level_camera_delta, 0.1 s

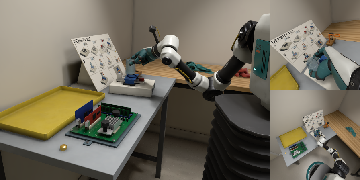R -8 228 1072, -80 59 -4, -3 1 100, 43, tips 15 17 124, 24 75 126, 6 75 125, -10 43 56, -22 42 51. Base. Camera 396, 1 33 94, 100 -4 0

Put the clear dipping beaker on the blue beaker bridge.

R505500528501515499486t501519496i499491499m500489497r500500500l500500500 B500500500
